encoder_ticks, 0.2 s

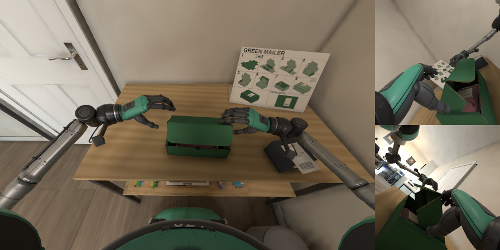R joints 9 52 -16 99 143 -63 -102, 427 -154 136, 23 78 -58, -1 60 80, 77, tips 15 2 125, 21 97 125, 4 91 126, -12 92 122, -27 94 108. L joints 10 47 -13 116 117 -47 -65, 433 94 181, 22 -69 -69, -24 65 -72, 88, tips 15 5 124, 21 -98 125, 4 -97 125, -12 -98 122, -28 -98 106. Torso joints 270. Base. Head 1 45. Camera 122 2 519, 63 1 -77, 1 -100 0
2151,2635,1868,3175,3679,1336,882,77,15,2,125,21,97,125,4,91,126,-12,92,122,-27,94,108,2162,2588,1899,3362,3383,1510,1305,88,15,5,124,21,-98,125,4,-97,125,-12,-98,122,-28,-98,106,270,0,0,2048,2056,2562

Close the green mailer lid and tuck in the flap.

2135,2564,1900,3126,3676,1275,856,91,15,-4,125,22,104,124,4,98,126,-12,98,121,-28,98,106,2201,2677,1852,3437,3278,1610,1500,86,15,4,124,21,-98,125,4,-97,125,-12,-98,122,-28,-98,105,270,0,0,2048,2054,2562
